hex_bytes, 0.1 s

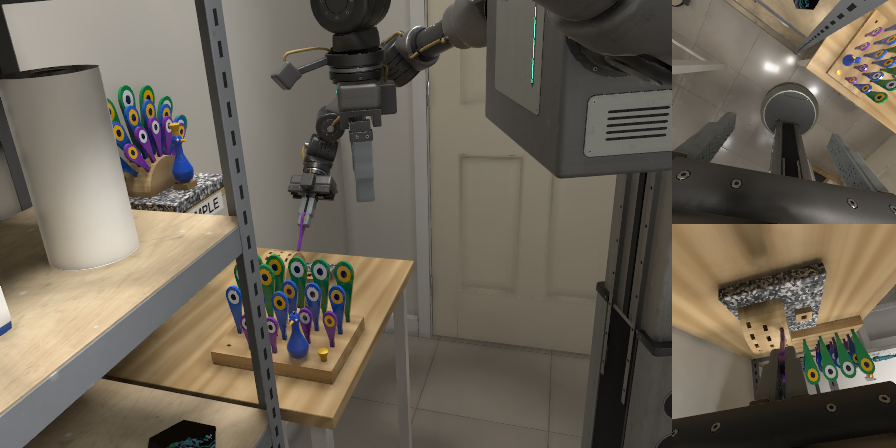R -120 531 1326, -25 66 -70, 94 0 -33, 5. L 16 223 698, 0 100 0, -1 0 100, 110. Base. Camera 663, -3 38 92, 100 8 0

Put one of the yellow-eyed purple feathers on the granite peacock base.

802801818800800800FFD800800800800800800000800800800
